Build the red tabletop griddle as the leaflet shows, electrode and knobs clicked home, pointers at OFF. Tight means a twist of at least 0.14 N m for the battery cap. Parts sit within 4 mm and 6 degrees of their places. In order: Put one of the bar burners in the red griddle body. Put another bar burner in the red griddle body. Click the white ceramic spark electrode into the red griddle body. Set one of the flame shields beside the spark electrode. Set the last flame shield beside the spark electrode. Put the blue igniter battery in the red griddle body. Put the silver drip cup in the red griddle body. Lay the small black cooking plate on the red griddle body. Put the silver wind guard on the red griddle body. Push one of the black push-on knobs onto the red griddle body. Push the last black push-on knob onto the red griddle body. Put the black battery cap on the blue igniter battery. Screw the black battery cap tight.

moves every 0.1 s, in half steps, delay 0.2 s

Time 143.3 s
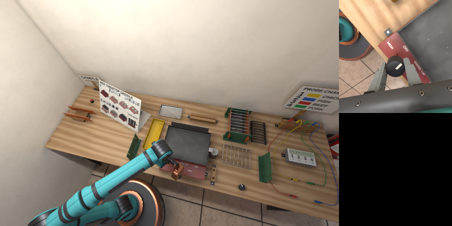C559 R479742307500600500562500578035

R504546495
R501530498
hold
hold
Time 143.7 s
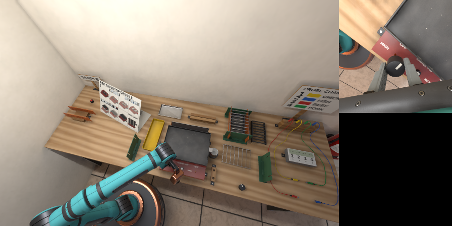C559 R482749306500600500575500566035

hold
hold
R496512498
R496524498498498499500
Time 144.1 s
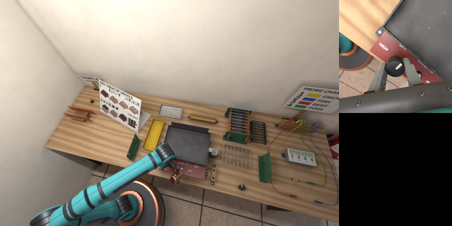C559 R482751306500600500576500565035

R496532498
R497532496
R499528497
R499522497
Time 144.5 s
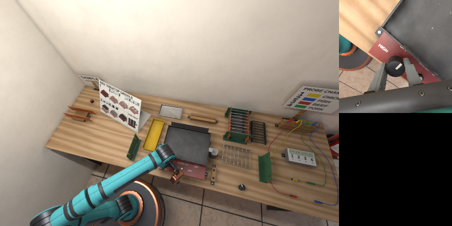C559 R482754306500600500575500566035

R498514499
hold
hold
hold
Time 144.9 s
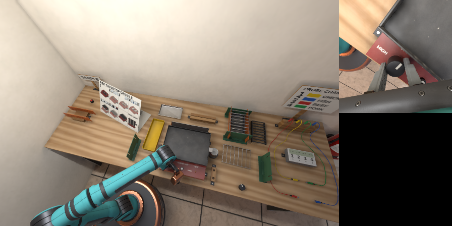C559 R482759305500600499575500566035

hold
R498506499
R498514499
R498522499
R498524499
R498522499
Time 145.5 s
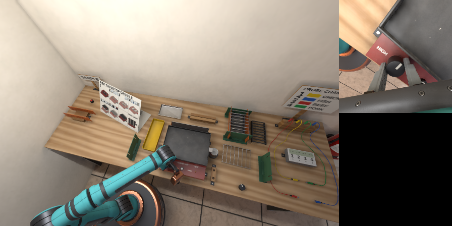C559 R482760305500600499575500566035

R498520499
hold
hold
R498512499
